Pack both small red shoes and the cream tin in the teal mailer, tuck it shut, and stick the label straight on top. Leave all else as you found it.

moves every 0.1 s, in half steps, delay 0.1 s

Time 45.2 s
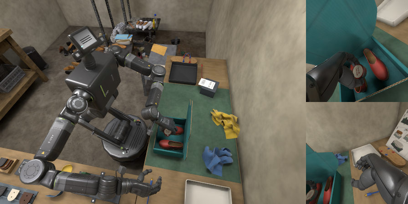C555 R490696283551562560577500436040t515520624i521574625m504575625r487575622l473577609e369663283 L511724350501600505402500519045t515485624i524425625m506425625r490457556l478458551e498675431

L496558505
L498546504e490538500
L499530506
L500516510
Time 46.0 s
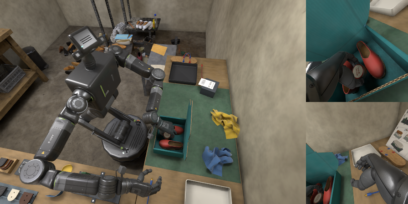C555 R490696283551562560577500436040t515520624i521574625m504575625r487575622l473577609e369663283 L510735349501600505402500519045t514485624i524425625m506425625r490457556l478458551e496682431

L500508510
L502512513
L500514507
L498510501t502482497
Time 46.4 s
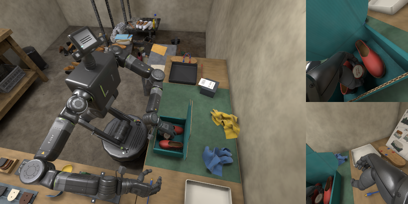C555 R490696283551562560577500436040t515520624i521574625m504575625r487575622l473577609e369663283 L510738350501600505402500519045t514485624i524425625m506425625r490457556l478458551e496683432

L497506500
hold
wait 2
L500498503
hold
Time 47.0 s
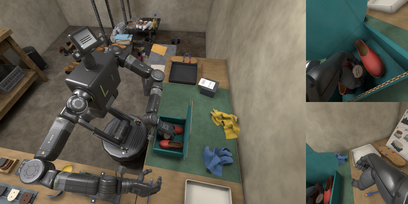C555 R490696283551562560577500436040t515520624i521574625m504575625r487575622l473577609e369663283 L510739350501600505402500519045t515485624i524425625m506426625r490457556l478458551e496684432

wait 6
Lt502485498i499507499m500507498
Lt501494500i500503500m500503500
L498500501t500501500i500499500m500499500
Lt500501500i500499500
Lt500501500i500498500m500498500
Lt500502500i500498500m500498500
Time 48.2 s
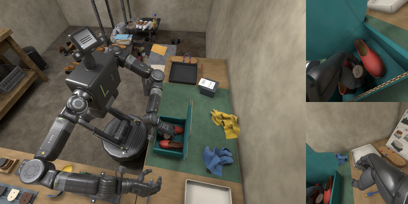C555 R490696283551562560577500436040t515520624i521574625m504575625r487575622l473577609e369663283 L510739350501600505402500519049t515487625i524423625m506424625r490457556l478458551e496684432

Lt500505500i500495500m500494500r500500501l500500501
Lt500504500i500494500m500493500r500502504l500501503
Lt500501500r500501504l501503504
Lr500502506l500501504
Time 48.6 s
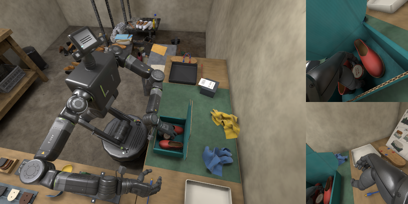C555 R490696283551562560577500436040t515520624i521574625m504575625r487575622l473577609e369663283 L510739350501600505402500519059t515491625i524417625m506417625r490459559l478460553e496684432

Lr500501505l500501502
Lr500500505l500500502
Lr500500504
L500494503r500500504l501500502
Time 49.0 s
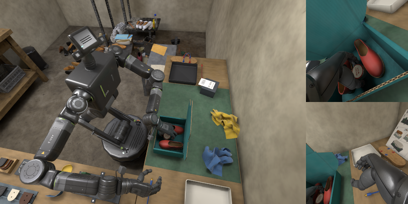C555 R490696283551562560577500436040t515520624i521574625m504575625r487575622l473577609e369663283 L510739350501600505402500519059t515490625i524417625m506416625r490460565l478461556e496684432

L500490503r500500504
L500474503r500500502l500500502
L498456501r500500499l500500502
L497432502
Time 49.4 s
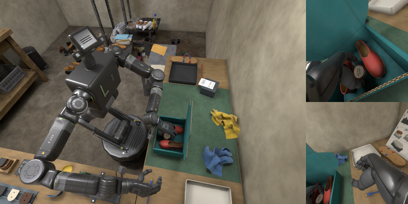C555 R490696283551562560577500436040t515520624i521574625m504575625r487575622l473577609e369663283 L510734350501600505402500519059t515490625i524417625m506416625r490460568l479461559e497682432

L495410504t500498500i500502500m500502500e514446495
L496394505499502498500t500492500i500508500m500508500e519422498
L502388509496502495500t500488500i500512500m500512500e519410505
L508388514491502494500t500489500i500512500m500512500e518424517
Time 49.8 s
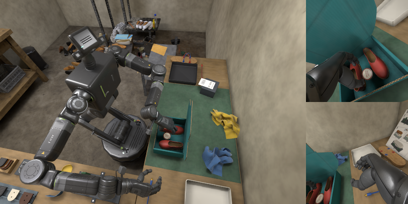C555 R490696283551562560577500436040t515520624i521574625m504575625r487575622l473577609e369663283 L510714351503600504402502520045t515483625i524424625m506424626r490460567l479461559e500668432

L513392518487500492500t500490500i500505500e516442528
L517392519486502491500t500497500i500505500m500505500e515450529
L519392518484502489500t500496500m500504500e512452529
L519392518484502489500t500498499m500502499r500500499e510454530
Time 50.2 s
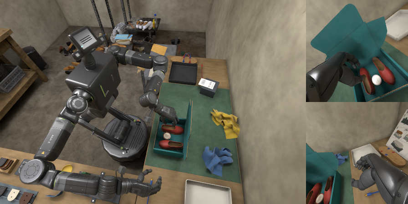C555 R490696283551562560577500436040t515520624i521574625m504575625r487575622l473577609e369663283 L514692353509599493403510520028t515475625i524432625m506432626r490460567l479461559e504657439

L519392518486502491500t501491498i499504499m500504498r500500498l500500499e507454525
L519392518487502490500t500499500i500501500m500501500r500500499l500501500e504452525
L522394516486502488500m500500501e502454526
L535402513484502489500r500500501l500500501
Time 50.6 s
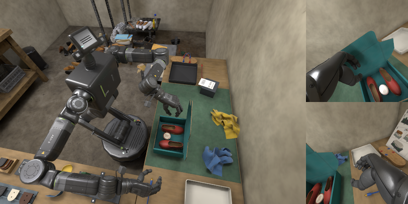C555 R490696283551562560577500436040t515520624i521574625m504575625r487575622l473577609e369662283 L518670356516597483404520520022t515472624i524434625m506434625r490460565l478461559e505647445

L553414507484502489500t500501500m500499500
L573432500484502489500
L582450493484502489500
L571468494487502492500
